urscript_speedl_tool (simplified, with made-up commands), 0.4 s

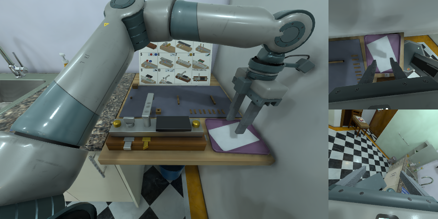R -73 -93 -270, -86 50 -4, -34 -52 78, 128. L 235 294 291, -1 100 -1, 6 -1 -100, 50. Base. Head 22 39. Camera 351, 0 63 78, 100 0 0

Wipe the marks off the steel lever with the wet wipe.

right: speedl(in_tool([0.001, -0.001, 0.000, 0.00, 0.00, 0.00]), a=5)
right: rq_move(0)
left: speedl(in_tool([0.009, 0.001, 0.021, 0.00, 0.00, 0.05]), a=5)
left: rq_move(155)
set_base([0.000, 0.000, 0.000])
set_head([0.00, 0.00])
